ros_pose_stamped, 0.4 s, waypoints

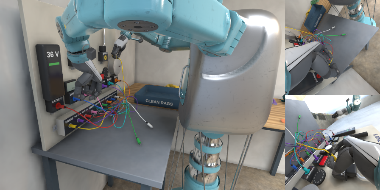R 544 -124 337, 40 1 -92, -2 100 0, 0, tips 18 35 106, 19 56 108, 7 45 62. L 438 313 240, 18 28 -94, 13 94 31, 13, tips 18 -28 106, 18 -66 108, 6 -44 74. Base. Camera 119 744 429, 27 -92 -30, -96 -29 4
right_pose: {position: {x: 0.5436, y: -0.1237, z: 0.3371}, orientation: {x: -0.008, y: 0.979, z: 0.001, w: 0.202}}
right_gripper: {position: 0.0003}
right_thumb: {thumb_x: 0.0178, thumb_y: 0.0355, thumb_z: 0.1060}
right_index: {index_x: 0.0189, index_y: 0.0563, index_z: 0.1083}
right_middle: {middle_x: 0.0067, middle_y: 0.0453, middle_z: 0.0623}
left_pose: {position: {x: 0.4381, y: 0.3129, z: 0.2405}, orientation: {x: 0.081, y: 0.982, z: 0.152, w: 0.082}}
left_gripper: {position: 0.0125}
left_thumb: {thumb_x: 0.0176, thumb_y: -0.0275, thumb_z: 0.1065}
left_index: {index_x: 0.0176, index_y: -0.0664, index_z: 0.1077}
left_middle: {middle_x: 0.0064, middle_y: -0.0438, middle_z: 0.0744}
base: {forward: 0.0000, left: 0.0000, turn_left: 0.000}

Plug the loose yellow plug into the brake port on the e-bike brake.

right_pose: {position: {x: 0.5630, y: -0.1223, z: 0.3297}, orientation: {x: 0.002, y: 0.994, z: -0.005, w: 0.113}}
right_gripper: {position: 0.0000}
right_thumb: {thumb_x: 0.0207, thumb_y: 0.0581, thumb_z: 0.0912}
right_index: {index_x: 0.0235, index_y: 0.0343, index_z: 0.0903}
right_middle: {middle_x: 0.0067, middle_y: 0.0453, middle_z: 0.0617}
left_pose: {position: {x: 0.4383, y: 0.3130, z: 0.2404}, orientation: {x: 0.081, y: 0.982, z: 0.151, w: 0.082}}
left_gripper: {position: 0.0123}
left_thumb: {thumb_x: 0.0176, thumb_y: -0.0279, thumb_z: 0.1063}
left_index: {index_x: 0.0177, index_y: -0.0666, index_z: 0.1075}
left_middle: {middle_x: 0.0064, middle_y: -0.0438, middle_z: 0.0745}
